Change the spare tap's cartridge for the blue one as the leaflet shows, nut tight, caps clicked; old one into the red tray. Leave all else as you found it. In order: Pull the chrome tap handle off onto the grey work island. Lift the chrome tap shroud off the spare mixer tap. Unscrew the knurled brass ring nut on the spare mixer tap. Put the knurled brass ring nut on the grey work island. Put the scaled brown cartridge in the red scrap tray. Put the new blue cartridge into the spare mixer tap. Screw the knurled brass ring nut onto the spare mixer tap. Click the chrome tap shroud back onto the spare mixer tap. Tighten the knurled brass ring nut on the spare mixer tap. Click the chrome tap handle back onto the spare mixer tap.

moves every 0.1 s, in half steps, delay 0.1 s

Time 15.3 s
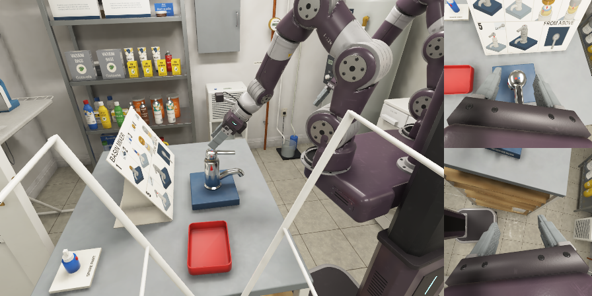C531 R599600487444583495456475586076e648497452 L491608443435576504511504599065e555506412

hold
hold
L499508498502500499500
L496518500e486510512
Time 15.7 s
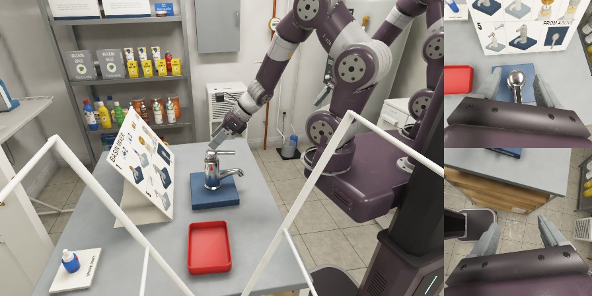C531 R599600487444583495456475586076e648497452 L491608443435576504511504599065e555506412

L491528501503498501500e479516519
L488534500505498501500e474522520
L488532500e479522515
Re502500496 L493524500503500501500e486522508
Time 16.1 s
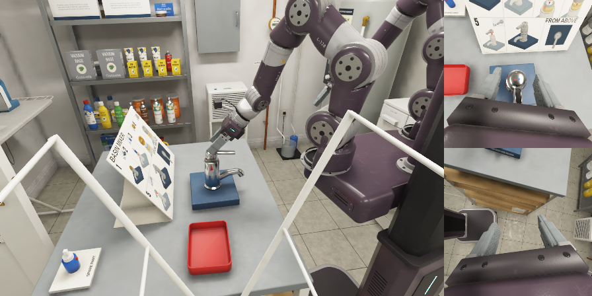C531 R599600487444583495456475586076e648497451 L489614443435576505510502599065e550509416

L496516500
L497510499
hold
hold
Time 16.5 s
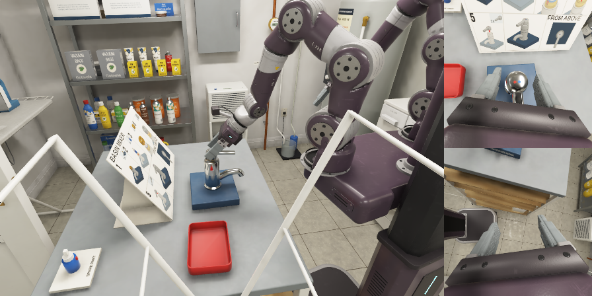C531 R599600487444583495456475586076e648497451 L487619443435575506510501599065e548513418

hold
L502498499500500500460
L502498499500500500460
L502498499500500500460
L501498497501500502490
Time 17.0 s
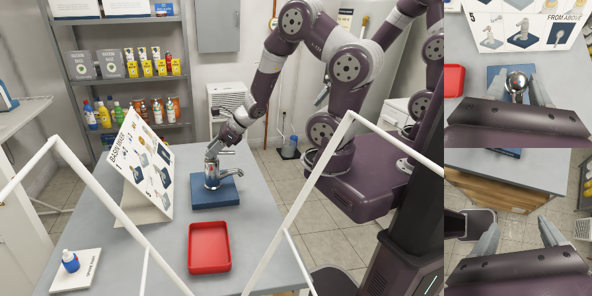C531 R599600487444583495456475586076e648497451 L487619443435575506510501599042e548513418

L501498497501500497490
L500498500500500493490
L500498500500502488500
L499498498498502485500
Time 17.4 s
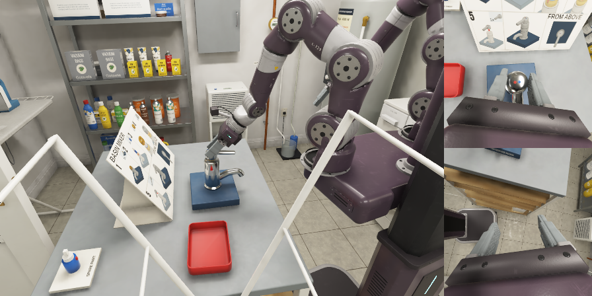C531 R599600487444583495456475586076e648497451 L487619444437577506510500599041e548513417

L499496498498502485500
L500496500499502487500
L502498499499500491500
hold
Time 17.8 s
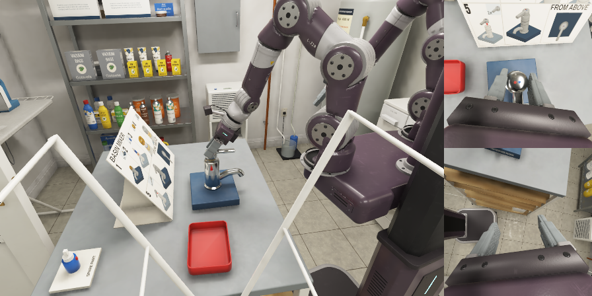C531 R599600487444583495456475586076e648497451 L487619444446584507512500599041e545509418

hold
L502496499
hold
hold
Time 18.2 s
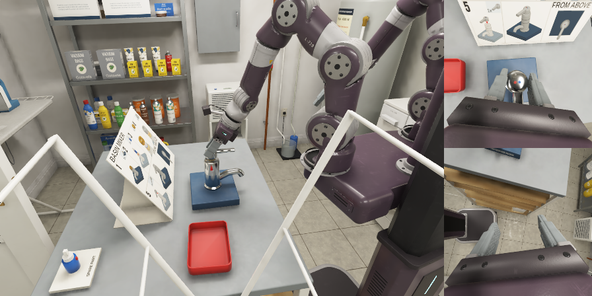C531 R599600487444583495456475586076e648497451 L487619444447585506511500599041e544509418

hold
hold
L502496499
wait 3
R490500494 L502486499
R474502487 L502472496
R452504477498502501500 L499464491
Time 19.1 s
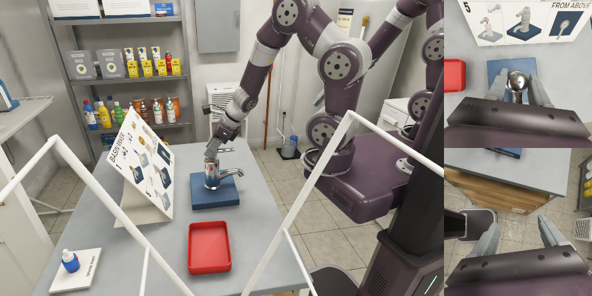C531 R598600487444583495456475586076e648497451 L487617444447585506511500599041e544508417

R431504468497504502500 L493462481500498500500
R415506461495504503500 L480478458499494498500
R407506459493504504500 L467500436499490498500
R404506459493504504500 L458518420500486500500
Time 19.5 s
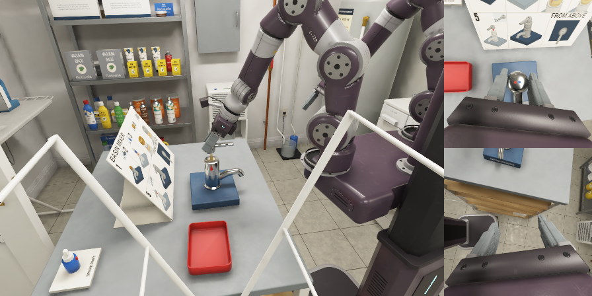C531 R583602481444583495457477588076e641499451 L484611439448585505510500600041e546503413

R406508457493504504500 L458528411499484503500
R406508457490506503500 L458536409499480503500
R407506459489506504500 L459538410498476501500
R407506459490506506500 L460540412498476501500
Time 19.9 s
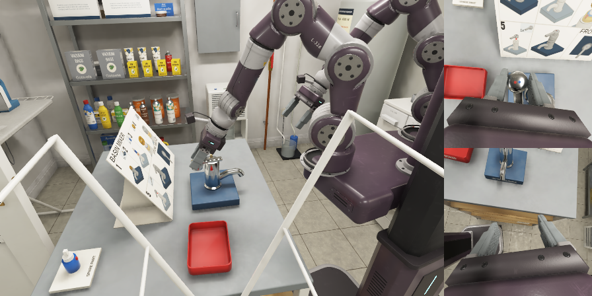C531 R562605472443582492461482590076e629502451 L474617421447585500498499600041e540509408

R405508460490506506500 L460544412498474501500
R405508460490506506500 L460544412498474501500
R405508460490506503500 L461546414498474501500
R407508459490506503500 L461548414499474503500
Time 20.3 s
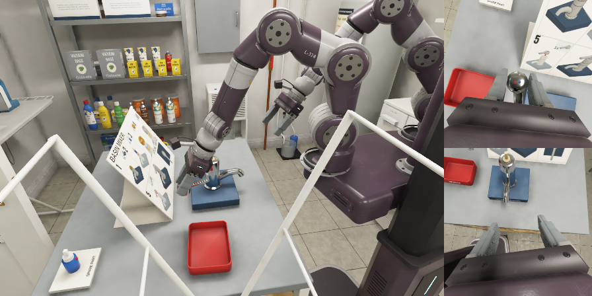C531 R541607463441580488465488593076e616509450 L465627402449585489479500598041e530518402

R408508461490506506500 L462548415499474503500
R405510460491506505500 L465550416500476500500
R406510462490506503500 L464550419500478500500
R405512460490506503500 L463554420499480503500
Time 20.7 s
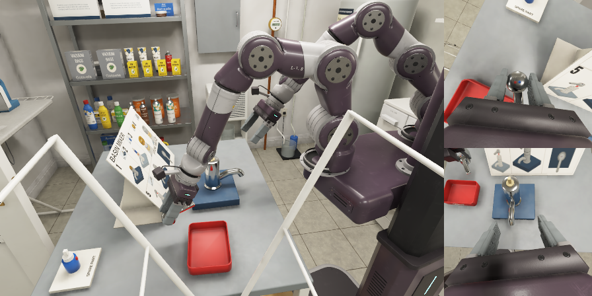C531 R520610455439578486470494595076e604517447 L456639383452585480461500592041e519529396

R406514462493504504500 L465556423499484503500
R413516465496502505500 L473554437498488501500
R425516470496502505500 L481548455498492501500
R447516477 L491538477
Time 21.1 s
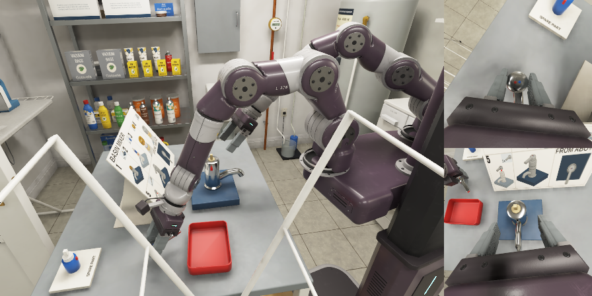C531 R499614447438577483472499596076e592530444 L447652367455585474450500587041e510542388

R470514488497502502500 L499526494
R488506495 L503516501
L504510502
L504506502
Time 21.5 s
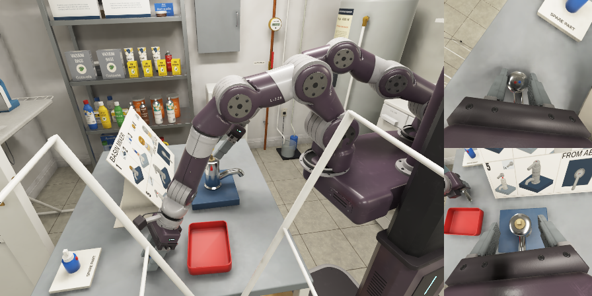C531 R491618444437576482473501596076e587539443 L446659364455585473449500586041e508549386

hold
hold
hold
hold
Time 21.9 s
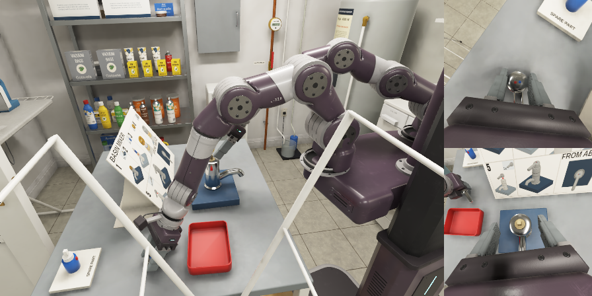C531 R491618443437576482473501596076e587539443 L446659365454585473449500586041e508550386

hold
R504496500
hold
hold
hold
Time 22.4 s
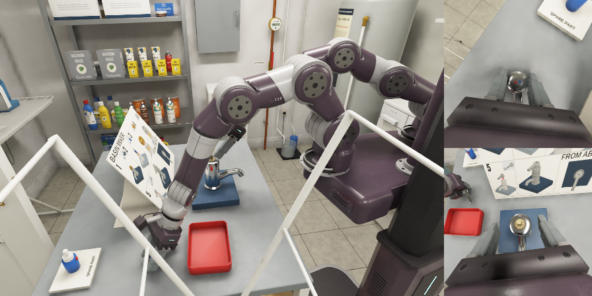C531 R491617444437575482473500596076e587538443 L446659365454585473449500586041e508550386

R499508498
R495520499
R487532498
R485542497
R489538497
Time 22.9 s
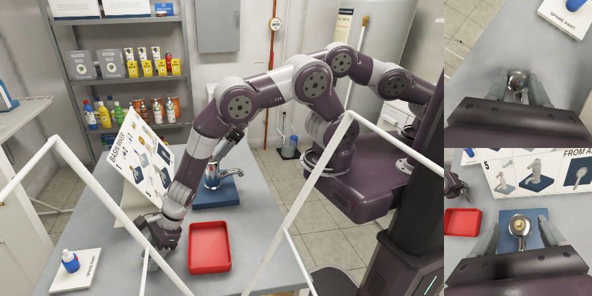C531 R489622443437576482473501596076e585543443 L446659365454585473449500586041e508550386

R494528497
R496518498
R497512499
hold
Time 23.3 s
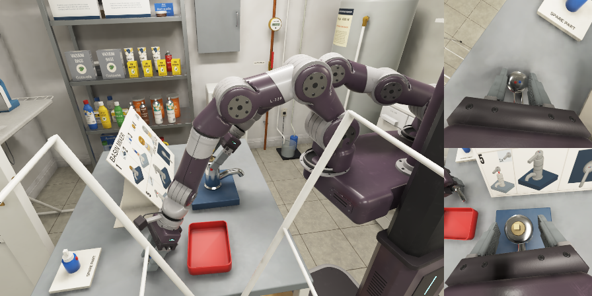C531 R487629443437576482473501596076e582549443 L446659365454585473449500586041e508550386

hold
hold
R502498499501500502460
R502498499501500502460
